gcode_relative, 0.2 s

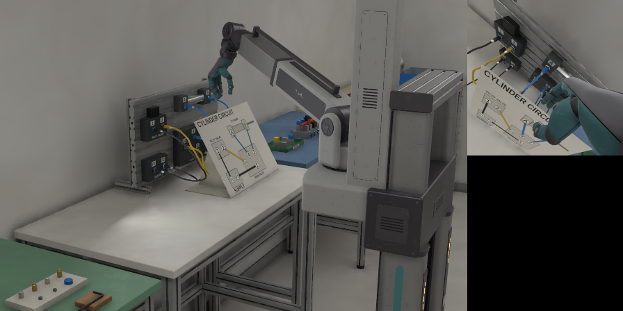R 643 -297 337, -36 4 -93, 93 4 -36, 40, tips 15 20 122, 21 75 123, 4 76 123, -12 75 119, -27 76 107. Base. Camera -571 1953 809, 44 -85 -27, -89 -46 0

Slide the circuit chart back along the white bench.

G91 G1 X-13.8 Y5.2 Z25.9 A0.2 B-0.5 C-1.7 S40.4
